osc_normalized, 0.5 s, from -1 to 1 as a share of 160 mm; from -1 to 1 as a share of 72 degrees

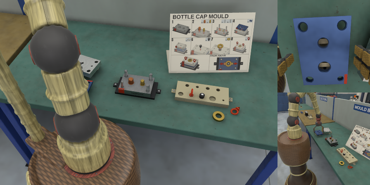R 290 377 896, 0 0 -100, 92 40 -1, 132. Base. Camera -203 -402 1807, 53 40 -75, 59 -81 -2

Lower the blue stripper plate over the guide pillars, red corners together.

[0.000, 0.001, 0.001, 0.000, 0.000, 0.004, -0.28, 0.000, 0.000, 0.000]
